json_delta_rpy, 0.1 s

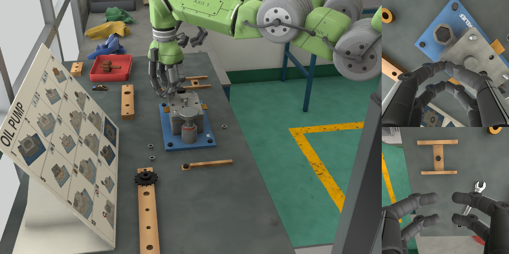R 444 -432 110, 0 0 -100, 100 1 0, 18, tips 18 -17 131, 18 17 130, -18 17 130, -18 -17 130. L 534 -151 94, 0 0 -100, -69 73 0, 0, tips 18 6 146, 18 -7 147, -18 -5 147, -18 5 146. Base. Camera 584 834 606, -10 -84 -54, -99 12 -2

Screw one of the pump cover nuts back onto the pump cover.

{"left": {"position": {"x": 1.1, "y": -3.7, "z": -0.1}, "rotation": {"roll": 0.2, "pitch": 0.1, "yaw": -12.6}}}
